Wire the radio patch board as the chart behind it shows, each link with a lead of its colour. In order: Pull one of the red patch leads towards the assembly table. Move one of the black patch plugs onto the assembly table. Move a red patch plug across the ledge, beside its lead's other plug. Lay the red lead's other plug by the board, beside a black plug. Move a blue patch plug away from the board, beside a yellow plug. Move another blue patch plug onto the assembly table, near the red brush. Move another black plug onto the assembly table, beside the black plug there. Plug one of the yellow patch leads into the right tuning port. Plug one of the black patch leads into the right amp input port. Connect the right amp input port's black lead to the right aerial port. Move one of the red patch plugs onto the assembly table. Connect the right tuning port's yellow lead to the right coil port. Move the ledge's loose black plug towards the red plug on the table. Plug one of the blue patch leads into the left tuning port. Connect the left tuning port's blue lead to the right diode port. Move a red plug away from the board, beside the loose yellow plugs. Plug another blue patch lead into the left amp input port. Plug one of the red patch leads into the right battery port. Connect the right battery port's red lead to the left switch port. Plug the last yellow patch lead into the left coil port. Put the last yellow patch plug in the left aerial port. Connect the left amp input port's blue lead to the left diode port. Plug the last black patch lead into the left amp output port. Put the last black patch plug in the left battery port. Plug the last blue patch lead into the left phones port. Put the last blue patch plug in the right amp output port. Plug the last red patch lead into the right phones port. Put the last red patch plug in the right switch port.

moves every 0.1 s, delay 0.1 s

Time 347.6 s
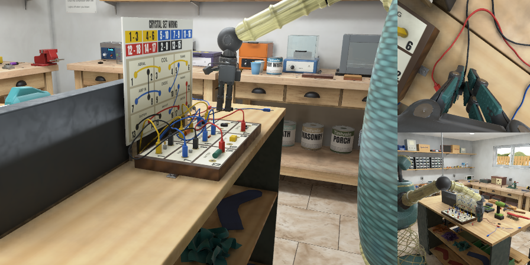C516 R527565592491600501515500599011e634459551

R526484545502519508500e534505500
R526483546504520508500e532504499
R526483543504520508500e529502497
R527484537505520508500e529500495
R527486524505520507500e529496493
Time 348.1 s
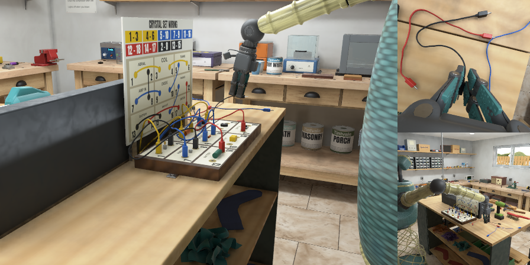C516 R539558614479597510546501589011e648462551

R526488500506520506500e533488488
R525491476506520506500e538483483
R524493459506520506500e547495483
R522494451506520505500e552512487
R516499451506520504500e537509490
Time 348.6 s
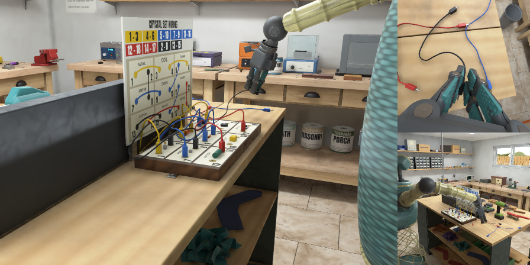C516 R554553604474591531577500563011e674460544

R507504453507520504506e514493491
R493509455507519504500e486480496
R480514454508520503500e462477503
R472516454508520502500e444478507
R470519456508520502500e434482509
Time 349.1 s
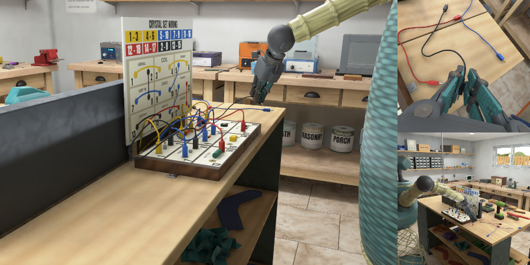C516 R552558582482584550594500534011e671453542

R473519460507518502500e433488508
R479520466506515502500
R488519476503510502500
R494514484501506501500
R498505487
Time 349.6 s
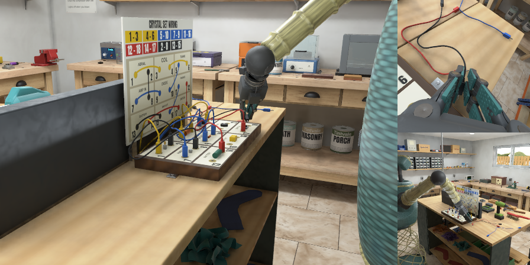C516 R541568564495578562600500508011e636447545

R499498489498500500500
R501494492495500500500
R501492492492500500500
R500490489490500499500
R499490488489500499500
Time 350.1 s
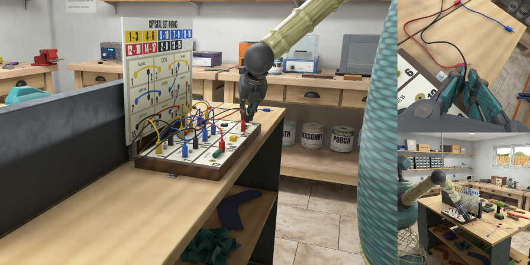C516 R541566560496583555600500507012e638446544

R499492489488500500500
R500494491488500500500e516506502
R500496491489500500500e514507503
R499495493492500500500e510505502
R499491495495500500500
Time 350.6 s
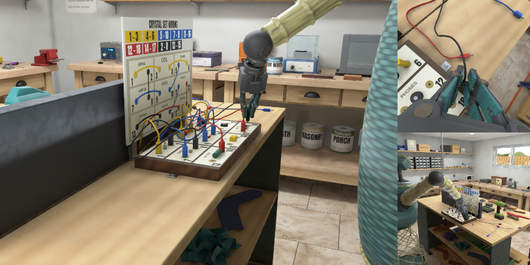C516 R541563556497591540600500507012e644447544

R499485498497500500490
R499474499
R499463498e513489491
R498453496e515486488
R498449493e513483486
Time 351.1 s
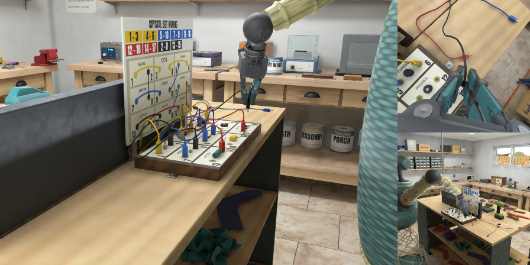C516 R541550554497593537600500508011e649445542

R496452487e507481485
R493459480e500481486
R489474469e490481487
R485487458e480480488
R483495451e472479488
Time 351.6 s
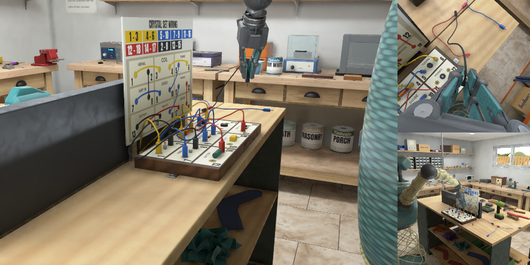C516 R537530543497593537600500507011e652435535

R483499447e468479487
R483500447e466480486
R482500446e464481485
R482500447e463481483
R483502448e462483482
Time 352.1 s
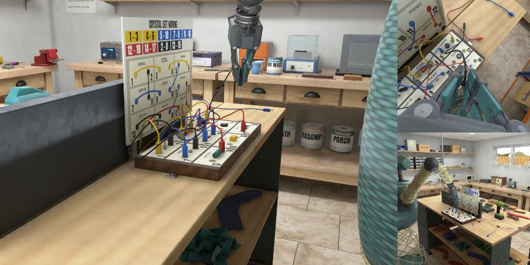C516 R528529512497593538600500507011e631421525

R485508454e464488484
R488516464e465493488
R492526477e468500496
R495534488e470506502
R498540493e470510504
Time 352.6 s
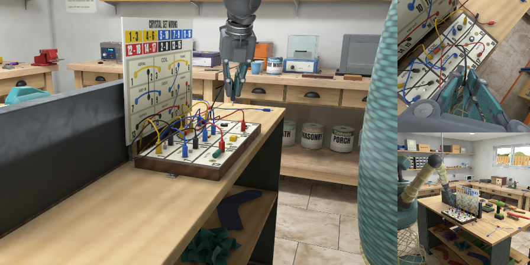C516 R522540496498593538600500507011e612418519

R499540495e471512504
R499536496e474512504
R499529497e478511504
R500519498e485507503
R500511499e492504502
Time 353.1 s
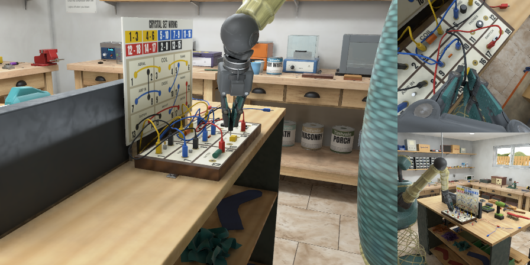C516 R522557494497593537600500507011e599423521

Re497502501
R500501500
hold
hold
R500503498503500502500
R500505497504500503500
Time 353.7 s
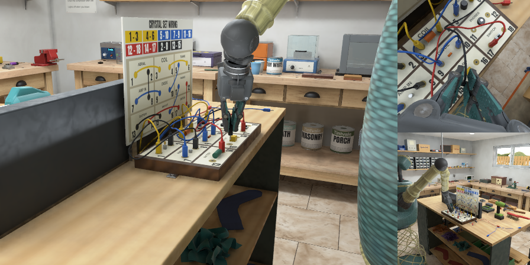C516 R522558494497593537600500508011e598424521

R500505497503500502500
R500504499
R500504500
R500504500
R500503499
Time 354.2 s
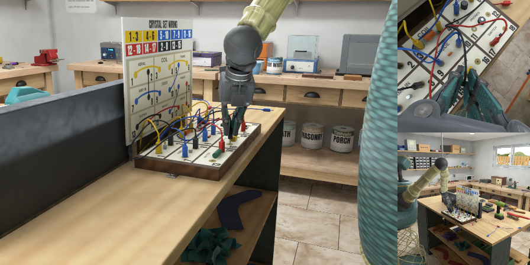C516 R522561493494591541600503507011e594423519

hold
hold
R500504500
R500507500
R500509500
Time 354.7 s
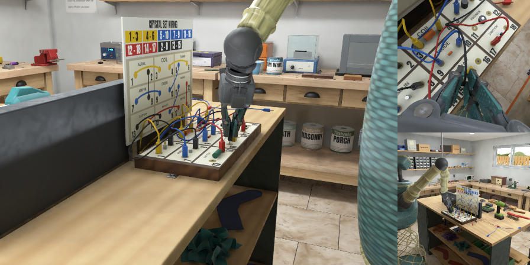C516 R522562493494591541600503508011e593424519

R500510501e493507503
R500512501e493508504
R500514502e492509504
R500511502e494507503
Re495506503
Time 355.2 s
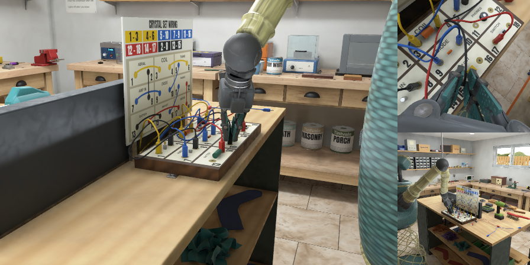C516 R522564493494591541600503508011e591425519

R500506501
R501501500
R501499499
R500498499
R500498499
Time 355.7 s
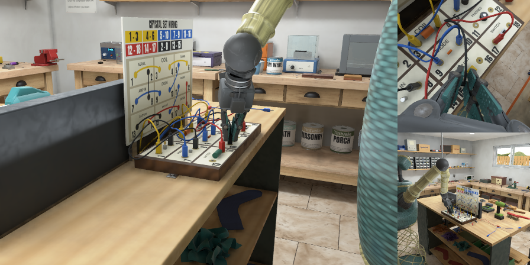C516 R522564493494591541600503508011e592425519

hold
hold
R500498499500500500513
hold
hold
hold
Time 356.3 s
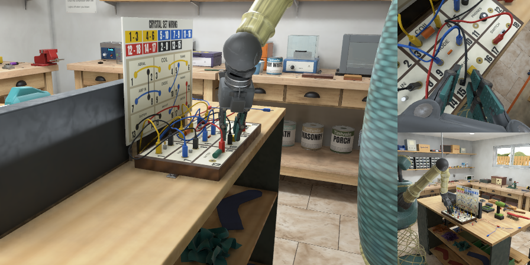C516 R522564493494591541600503508024e592425519

R500498499
R500494498
R501487495500501499500e506495498
R501481492499501498500e510493497
R500477487496501498500e515493498
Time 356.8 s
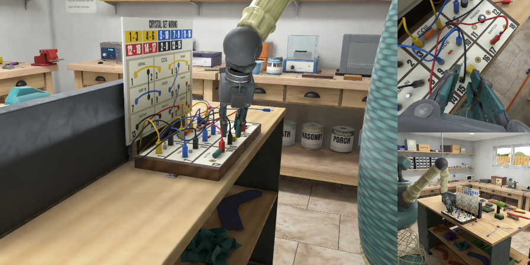C516 R522559491496591540600501507024e595422518

R501474479491501498500e522496504
R501471477487500499500e529501511
R501466480485500499500e537506518
R501467485486500499500e535509518
R500474491489500499500
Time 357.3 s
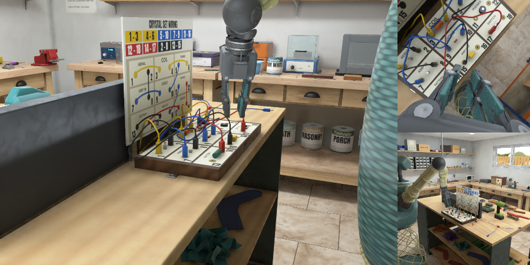C516 R523544481498597522600500506024e607422522

R499484496493500499500
R499493498
R500499500499500500500
hold
hold
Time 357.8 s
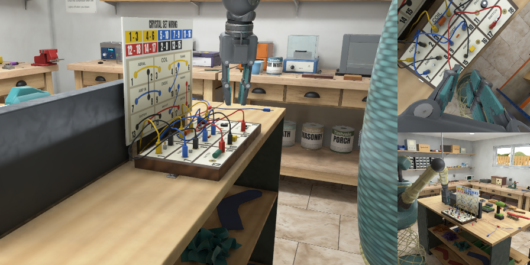C516 R523538480499599514600500506024e614424526

hold
hold
R500501499
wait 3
R500496503500497500500
R499492507501493500500
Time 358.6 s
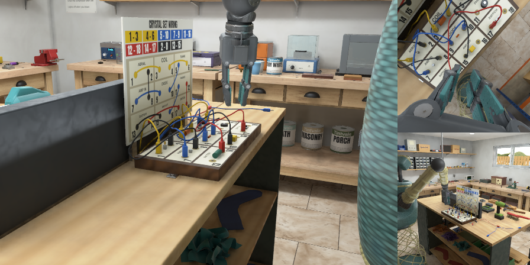C516 R523539480499599514600500507024e615425526

R499487513501486500500e516507509
R499484519501480500500e523513515
R499486527501475501500e527518519
R498490534502472501500e529523521
R498496538502470501500e529528523
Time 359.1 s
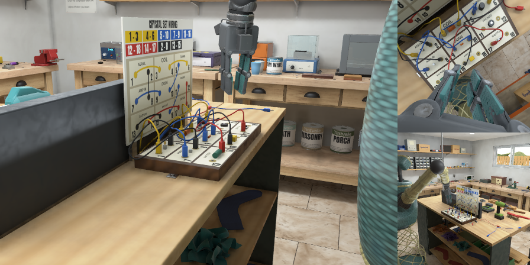C516 R522532490493599514592501540024e627432534

R498501541502469501500e529531523
R498504542502470502500e528532522
R498505542502470502500e528533520
R498504541502470502500e526532517
R498504541502469502500e524532515
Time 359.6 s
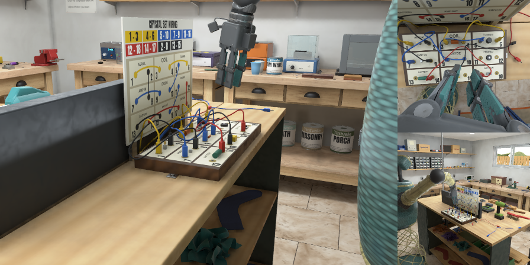C516 R521532510484598511561501579024e639446544

R498504541502469502500e522531513
R498505541501470502500e519530512
R498504541501470502500e516528510
R498504541501470502500e513526509
R498504541501470502500
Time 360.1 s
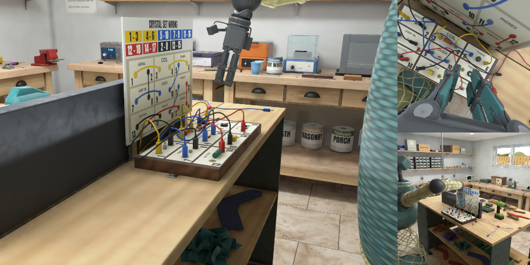C516 R520535533477597501508501600024e651463551

R498504541500469503500
R498504541500469503500
R498504541500470502500
R498505540500470502500e491516507
R498506538500470502500e487516507
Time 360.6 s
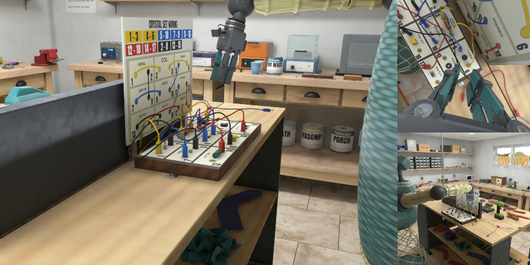C516 R518537558477596485449501586024e651475556

R499511533499470502500
R499516526499470502500
R499523518499469501500
R499529511499469501500
R500533507499469501500e479516506
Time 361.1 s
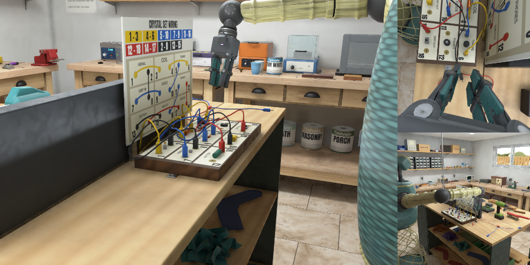C516 R518544572485595473413500550024e643480558

R501533506499471501500e481516505
R500530504499474501500e480514504
R500526503499477500500e481512503
R500518502500483500500
R500511501500490500500
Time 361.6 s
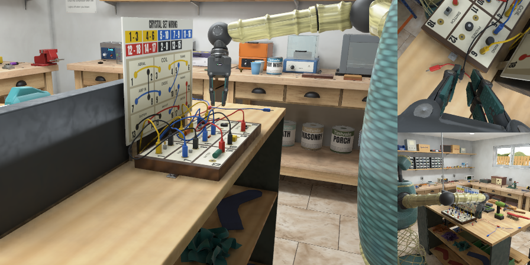C516 R518561575500594466400500501024e632488561

R500505500500495500500
hold
hold
hold
hold
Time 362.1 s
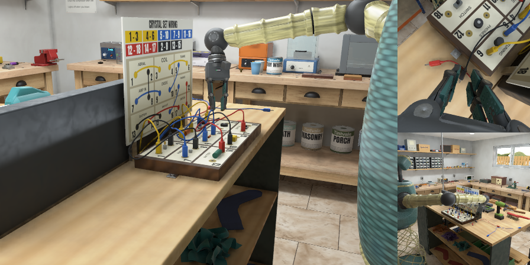C516 R518564576503594466400500491024e629489561

hold
R500499499
R500498499
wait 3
R500502498497502500500
R500504496493503500500
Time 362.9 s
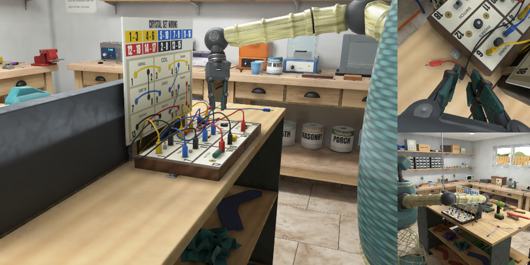C516 R518564576503594465400500491024e629489561

R501509494488505500500
R501512492484506499500
R501514491486505499500
R500514491492504500500
R500510491496502500500
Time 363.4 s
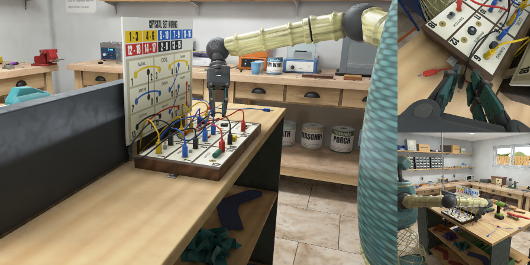C516 R518570572500584446400500500024e628496562

R501506494
hold
R500501499
R500500499500500500476
hold
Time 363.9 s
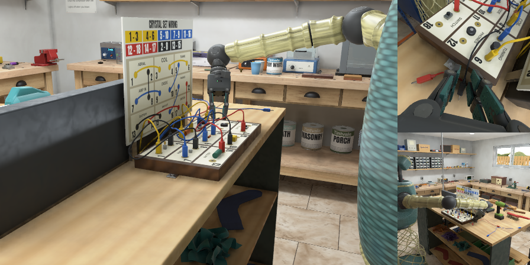C516 R519573571500583444400500501024e629497562

hold
hold
hold
hold
R499495500507500500500
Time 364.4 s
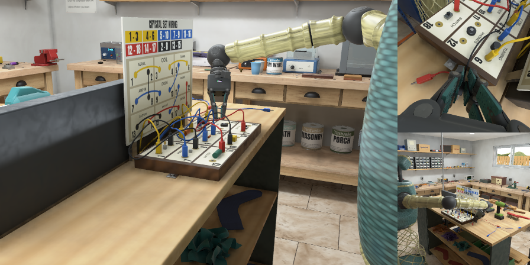C516 R519573570500583444400500501011e629497562

R499492500514500500500
R500488500522500500500e514481497
R502489500527500500500
R503495500528500499500
R504503498525500499500
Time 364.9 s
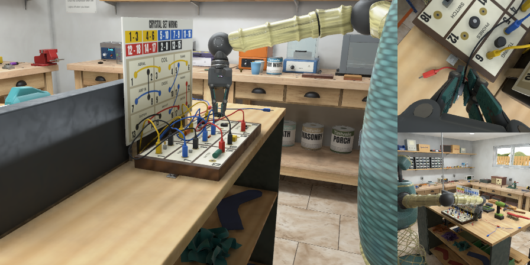C516 R519569571499597475400499501011e634489561

R503512498519500499500
R502519499512500500506
R501519500506500500500e499505501
R500515499
R500507499
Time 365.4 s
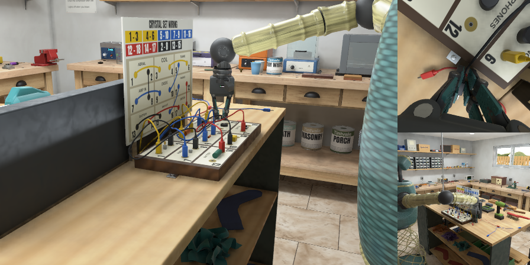C516 R520576571500600500400500501011e636485560

hold
R500504499
R500501499
hold
hold
R500497499500500500490
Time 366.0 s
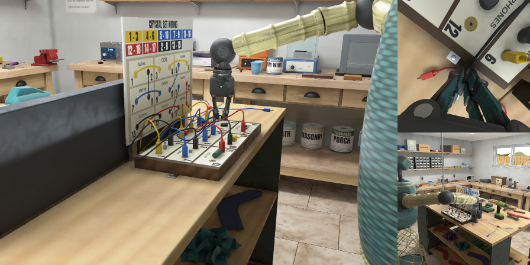C516 R520576571500600500400500501011e636485560

R500492499499501500500
R501486499498507500500
R503484498497513500500
R504487497496520500500e507500500
R505492496495526501500
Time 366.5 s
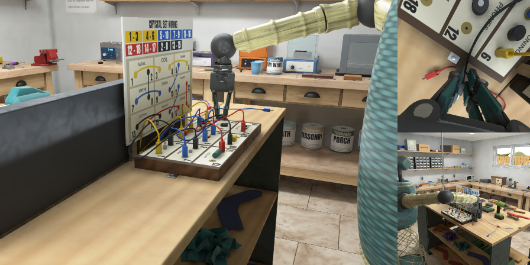C516 R521571570499600498401500511011e637483559

R505495497494529502500
R505495497494529503500
R505494496495529503500
R505493495495530504500e522503498
R505494496495530504500e523505498
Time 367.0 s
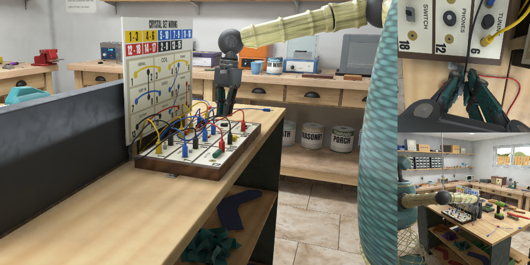C516 R524567568491599490423500564011e647484559

R506495497496530505500e523507498
R505495497497529505500
R505494497497529505500
R505494496498530506500
R505495496499530506506
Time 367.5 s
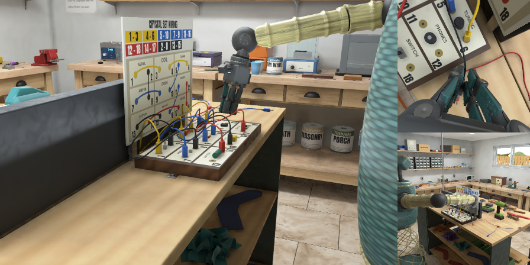C516 R527565567478597491463500593011e656486558

R507498497499530506500e522508496
R507499497499529506500
R507500498500530506500
R507499498502530506500
R507500497502530506500
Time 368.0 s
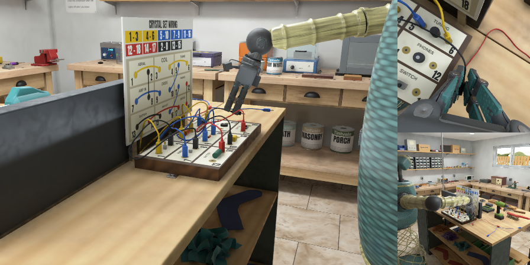C516 R530564566465593508523500597011e670489555

R507500497503530506500e508505498
R508501497503530505500e503503499
R508501498504530504500e498501501
R507500497504530504500e492496502
R507501497505530504500e487493503
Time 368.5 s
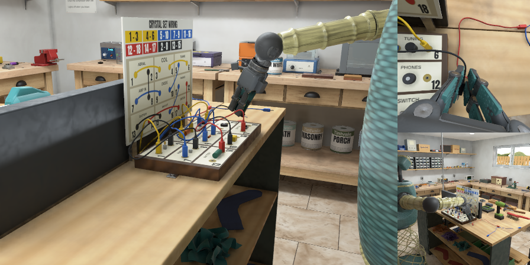C516 R534564565466589531567500575011e672490555

R508501497505530503500
R508501498505530502500
R508501497506529502500
R507502496506527501500
R506505495504520500500
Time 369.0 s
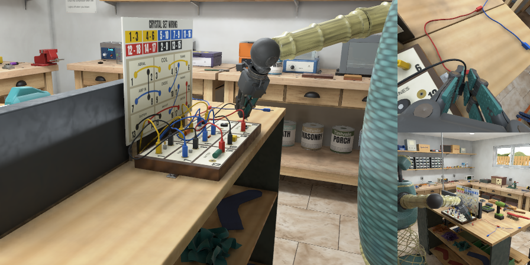C516 R539565564486582555597501524011e659483557

R504508494502513500500e480498503
R502506492500507500500e489500502
R501501491497502500500e496501500
R500496488493500499500e504501500
R500493485490500499500e506499499
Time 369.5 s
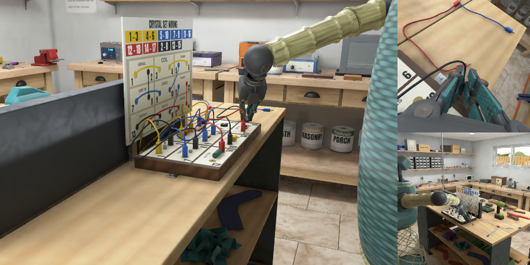C516 R541567562496582558600500507012e654483558

R499492484489500500500
R499492484488500500500
R499494487489500500500
R500495489490500500500
R500494492493500500500
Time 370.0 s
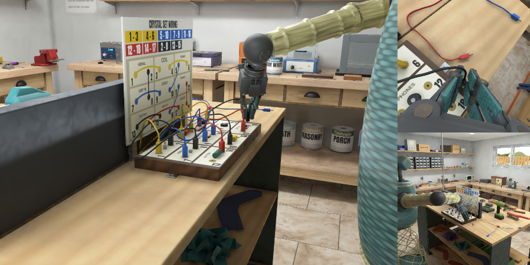C516 R541564556497590544600500507012e656482557

R499491495495499500490
R498482497497497500500
R498473498499494500500
R499461497500489500500e514494495
R498453495500483500500e517495494
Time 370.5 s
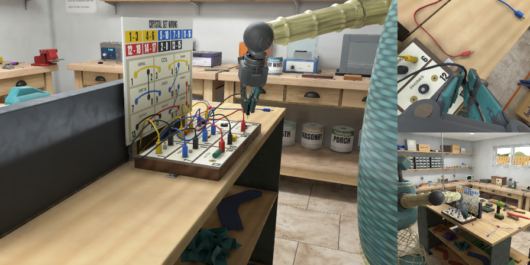C516 R541555553495593537599500514011e661480555

R496450492500480500500e516494494
R495452489500478500500e514494494
R491462479500477500500e507491495
R487475469500478500500e498491498
R482487459500478500500e490490500
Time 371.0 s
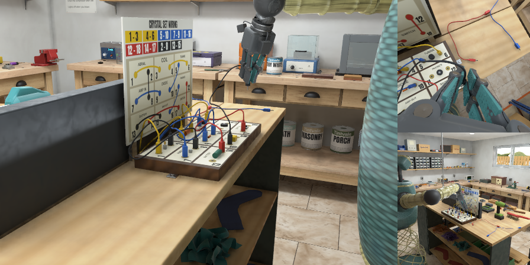C516 R538532546481593533586500550011e666476553

R479496451500477500500e484489501
R479500448500477500500e480488501
R479500447499477500500e477487501
R479500448499477500500e476487501
R478500448499477501500e473487500
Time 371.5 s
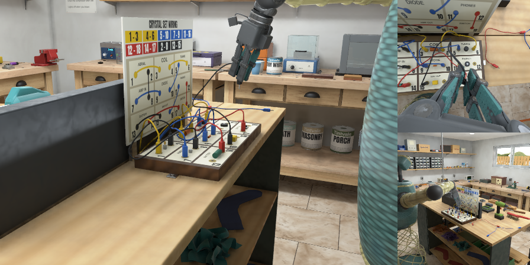C516 R529530522471593524562499579011e657470553

R479501447499477500500e470487500
R479501447499477500500e468487500
R479501448499477500500e466487499
R479500448499477500500e463488498
R479500448499477501500e461490496
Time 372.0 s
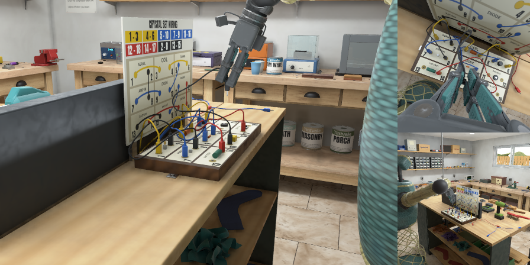C516 R517530492464593508520499598011e636461552

R479500447499477501500e459490495
R479502448499477500500e457492495
R480504452499477500500e458496495
R484512461499477500500e464505499
R489521471499477501500e472514503
